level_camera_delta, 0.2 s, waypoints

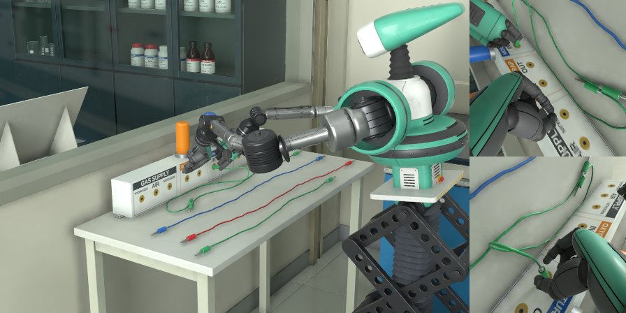R -42 730 2314, -39 71 58, -53 34 -78, 12, tips 18 28 124, 16 65 125, 6 45 68, -9 39 60, -21 39 54. L -159 681 2098, -71 70 6, -40 -32 -86, 0, tips 16 -39 121, 17 -53 122, 6 -44 72, -10 -40 64, -22 -39 58. Base. Camera 1574, 0 29 96, 100 0 0

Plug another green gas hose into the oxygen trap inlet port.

R512482494499504501505t498497500i499504500m500501501r499501504l500500503 L510484487505474502509t499510503i499489503m500500503r500500502l500500502
